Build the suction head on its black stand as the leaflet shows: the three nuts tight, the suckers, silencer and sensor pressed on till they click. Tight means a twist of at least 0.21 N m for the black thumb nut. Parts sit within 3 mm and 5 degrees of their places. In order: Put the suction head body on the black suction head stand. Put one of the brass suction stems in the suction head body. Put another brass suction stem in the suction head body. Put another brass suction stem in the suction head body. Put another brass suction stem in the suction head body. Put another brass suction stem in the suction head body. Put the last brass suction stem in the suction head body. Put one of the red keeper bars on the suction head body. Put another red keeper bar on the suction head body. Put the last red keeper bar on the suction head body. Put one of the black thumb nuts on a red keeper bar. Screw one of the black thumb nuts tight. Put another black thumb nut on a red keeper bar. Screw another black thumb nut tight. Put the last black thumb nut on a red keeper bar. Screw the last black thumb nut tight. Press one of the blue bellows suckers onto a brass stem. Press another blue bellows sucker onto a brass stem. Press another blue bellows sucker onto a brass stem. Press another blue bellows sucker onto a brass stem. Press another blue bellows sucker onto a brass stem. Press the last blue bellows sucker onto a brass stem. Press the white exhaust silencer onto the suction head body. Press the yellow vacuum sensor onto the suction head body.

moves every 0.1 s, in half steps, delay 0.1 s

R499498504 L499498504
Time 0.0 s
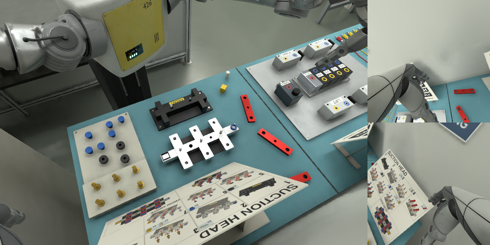C559 R453583252500600500575500433104t509490633i525612635m507613635r489613631e355549308 L587579326500600500425500567104t509510633i525388635m507387635r489387631e585583411

B498501496
B494505486
B487511473
B481517460
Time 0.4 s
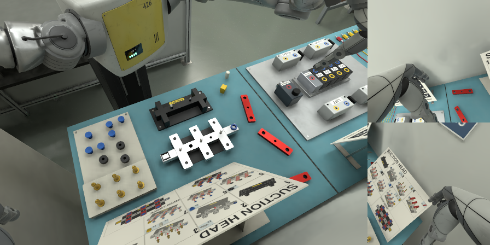C559 R445584254500600501572501430104t509490633i525612635m507613635r489613631e350549316 L582580323500600500428500570104t509510633i525388635m507387635r489387631e584583409

B476521448
R498494507 B472525438
B469528431
B468530427
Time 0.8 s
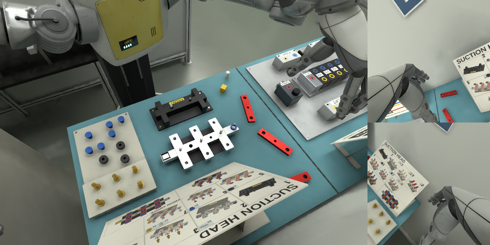C559 R409583276500600501556500417104t509490633i525612635m507613635r489613631e331549349 L557579315500600500444500583104t509510633i525388635m507387635r489387631e577583400

B467531425
B467531426
B469529430
B472525437
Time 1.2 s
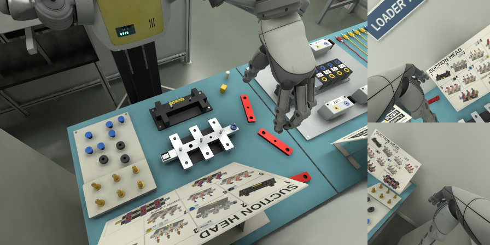C559 R377583305501600500537500407104t509490633i525612635m507613635r489613631e317549394 L531579312500600500463500593104t509510633i525388635m507387635r489387631e568583390

B475522445
B480517456
B486512470
B493507484
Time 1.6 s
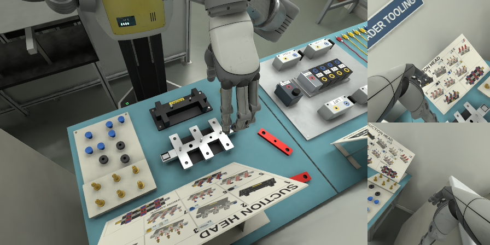C559 R363583324501600500526500403104t509490633i525612635m507613635r489613631e312549422 L516579313500600500474500597104t509510633i525388635m507387635r489387631e561583385

hold
hold
hold
L500496506
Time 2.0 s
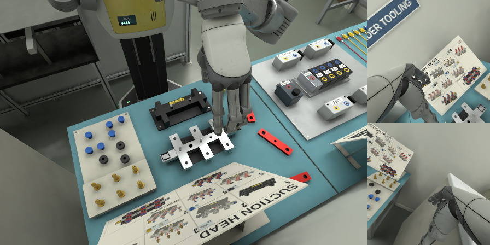C559 R363584323501600501526500403104t509490633i525612635m507613635r489613631e312549424 L515580312500600500474500597104t509510633i525388635m507387635r489387631e560583384

hold
hold
hold
hold
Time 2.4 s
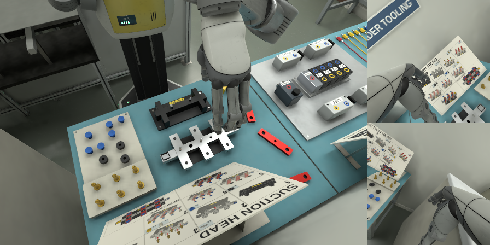C559 R363583324500600500526500403104t509490633i525612635m507613635r489613631e312549424 L516579312500600500474500597104t509510633i525388635m507387635r489387631e560583385

hold
hold
hold
Rr500491501
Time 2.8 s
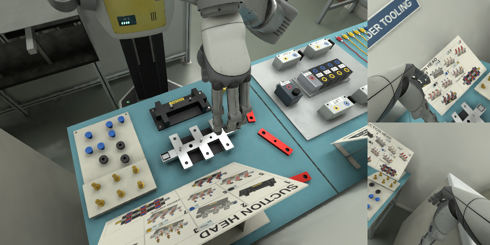C559 R363583324500600500526500403104t509490633i525612635m507613635r489613631e312549424 L515579312500600500474500597104t509510633i525388635m507387635r489387631e561583384

Rr499460495
Ri501500500r500434467
Rr500445446
Rr502473452
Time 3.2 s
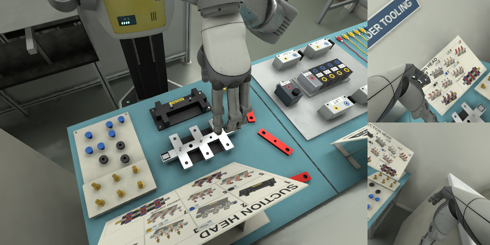C559 R363583324500600500526500403104t509490633i526612635m507613635r488547600e312549424 L515579312500600500474500597104t509510633i525388635m507387635r489387631e561583384

Rr501495475
Rr501500491
Rr500501494
R509500503500498500500t501505501i500496501m500497500
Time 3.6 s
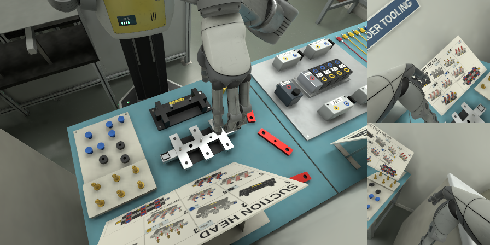C559 R363583324500600500526500403104t509490633i526612635m507613635r489543573e312549424 L515579312500600500474500597104t509510633i525388635m507387635r489387631e561583384

R524506503500496500500t501509501i500493501m500493500r500500498
R545514503500492500500t502511500i500490500m500490500
R568522504500488500500t502510500i500490500m500489500
R587528504500486500500t500502500i500501500m500498500
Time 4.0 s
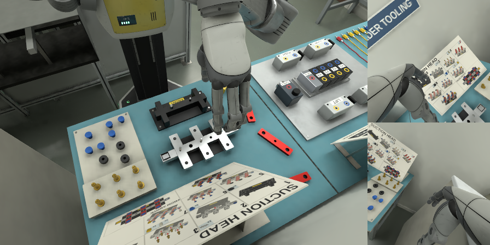C559 R374587324500600501532501405081t511503634i526600636m506601635r489543571e312553418 L516579312500600500474500597104t509510633i525388635m507387635r489387631e561583384

R600534504500482500500t500514501i500494501m500492500r500500498
R604536505500482500500t500502500i500498499m500498500r500500501
R604536505499482498500i500499499m500497500r500500501
R604536505499480498500i500500499
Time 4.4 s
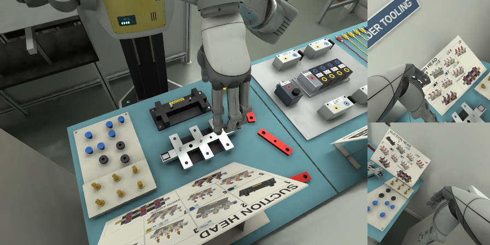C559 R396595324500600501545500411076t511506634i526599635m506598635r489543572e313567399 L515579312500600500474500597104t509510633i525388635m507387635r489387631e560583384

R606534504498480501500
R607534506498482501500e552558400
R607536506500482500500e557550409
R606536504499480498500
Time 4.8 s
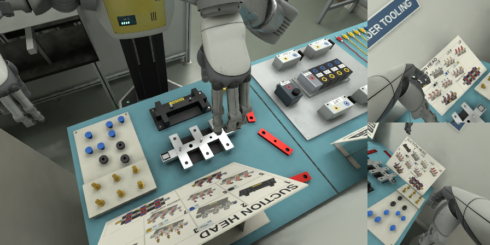C559 R419603324499600500557501418076t511505634i526598635m506598635r489543572e323579378 L516579312500600500474500597104t509510633i525388635m507387635r489387631e560583384

R604536505499480498500
R604534505499482498500
R604534505499482498500
R606536504499482498500
